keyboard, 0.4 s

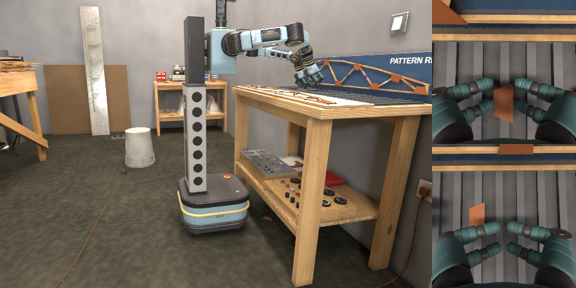R 614 108 1656, 41 91 10, 24 0 -97, 8, tips 19 -12 109, 19 12 109, -19 12 109, -19 -12 109. L 615 139 1852, 41 91 10, 24 0 -97, 28, tips 19 22 109, 19 -22 109, -19 -22 109, -19 22 109. Base. Camera 998, 0 28 96, 100 0 0

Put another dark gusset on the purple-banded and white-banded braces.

R> d1 w2 z19 thumb 0 -10 0 index 0 10 0 middle 0 10 0 ring 0 -10 0 L> f1 w1 x10 thumb 0 -6 1 index 0 5 0 middle 0 5 0 ring 0 -5 0
